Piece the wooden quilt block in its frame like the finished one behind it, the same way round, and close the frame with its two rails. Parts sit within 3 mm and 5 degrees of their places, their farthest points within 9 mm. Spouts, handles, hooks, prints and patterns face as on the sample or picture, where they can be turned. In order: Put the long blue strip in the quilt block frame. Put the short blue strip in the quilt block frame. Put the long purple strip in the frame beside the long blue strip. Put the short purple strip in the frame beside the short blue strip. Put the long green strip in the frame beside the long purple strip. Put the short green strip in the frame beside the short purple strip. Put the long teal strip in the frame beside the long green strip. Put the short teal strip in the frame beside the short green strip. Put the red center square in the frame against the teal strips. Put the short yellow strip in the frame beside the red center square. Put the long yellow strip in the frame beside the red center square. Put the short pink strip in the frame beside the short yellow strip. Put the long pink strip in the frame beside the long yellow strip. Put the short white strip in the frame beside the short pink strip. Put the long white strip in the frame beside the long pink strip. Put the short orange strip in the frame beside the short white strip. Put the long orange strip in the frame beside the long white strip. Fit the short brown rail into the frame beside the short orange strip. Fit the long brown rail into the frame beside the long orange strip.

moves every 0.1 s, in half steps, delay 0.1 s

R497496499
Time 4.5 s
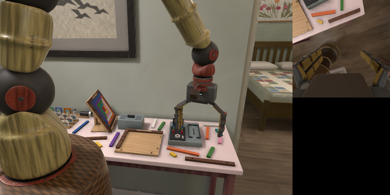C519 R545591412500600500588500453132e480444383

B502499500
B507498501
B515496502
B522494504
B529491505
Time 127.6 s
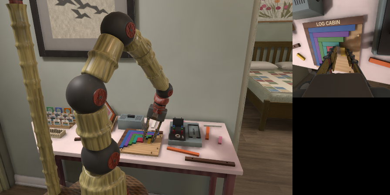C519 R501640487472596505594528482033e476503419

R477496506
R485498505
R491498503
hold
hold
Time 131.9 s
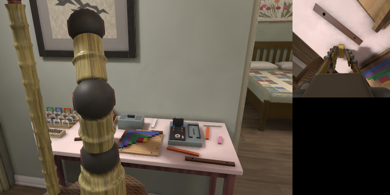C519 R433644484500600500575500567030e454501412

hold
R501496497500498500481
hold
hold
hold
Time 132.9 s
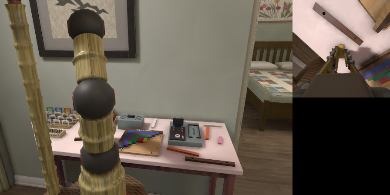C519 R433644484500600500574500567017e454501413

R501484497
R504470499502496499500
R516454497502488499500
R530444494500480500500
R552448491498478501500
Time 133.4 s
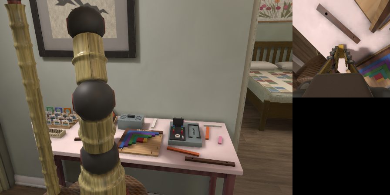C519 R435638484500600500570500571017e455500409

R572458488500476500500
R585474488499476498500
R588484487499476498500
R591494488499476498500
R590498486499476498500
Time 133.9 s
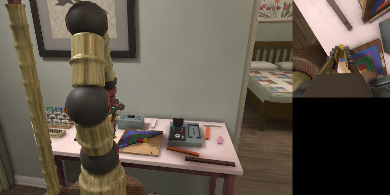C519 R455630481499600500553501585017e459498399

R590500486501478497500
R590500486501478496500
R590502486501476496500
R588506487499476498500
R580514487499476498500
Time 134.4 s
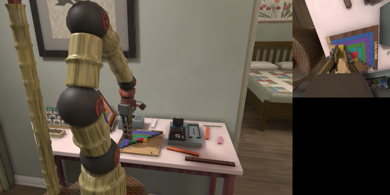C519 R478631478499600500534500594017e460498397

R566520490499476498500
R542522492499482496500
R521518495501490497500
R509510497501494497500
R503504497
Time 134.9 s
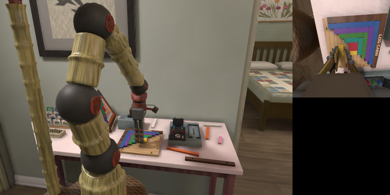C519 R490636477500600500519500598017e462499402

hold
hold
hold
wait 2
R501504497500502500500
R501512496
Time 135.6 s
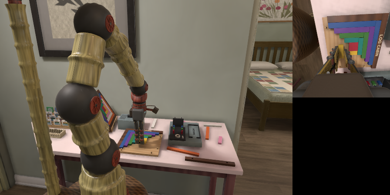C519 R490636477500600500519500598017e462499402

R501518496
R501518497
R499512498
R499506498501500502516
hold
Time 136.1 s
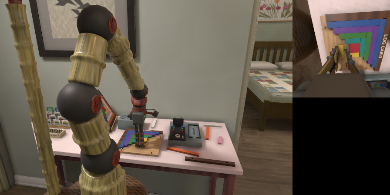C519 R490641476500600500520500598017e463500405

hold
hold
hold
hold
R501498497504500499500
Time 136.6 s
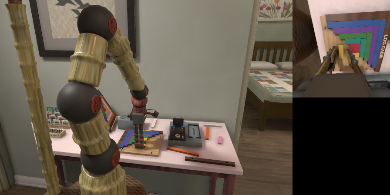C519 R490641476499600500520500598033e463500406

R501494496516500497500
R497492492530500494500
R498490494537500492500
R501490502538500493500
R503492516524500496500
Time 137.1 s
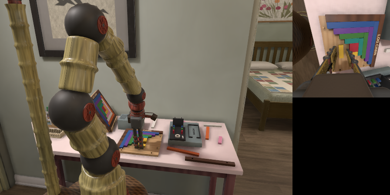C519 R489640476504598521519479596033e459500394

R506498523
R503500527
R500498523
R499496515502498499500
R499496509
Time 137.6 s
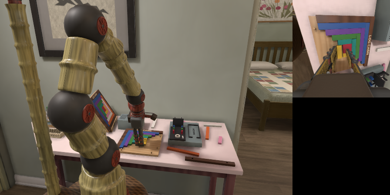C519 R490640482505596527518472594033e459500393

hold
hold
hold
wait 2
R503496497
hold
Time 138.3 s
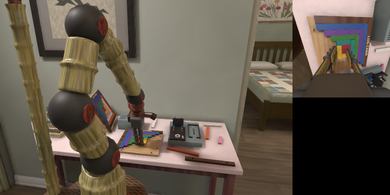C519 R490640483505596528518472594033e459500394

hold
hold
R500492494
R499482490
R503466490500502500500
R515456495500506500497
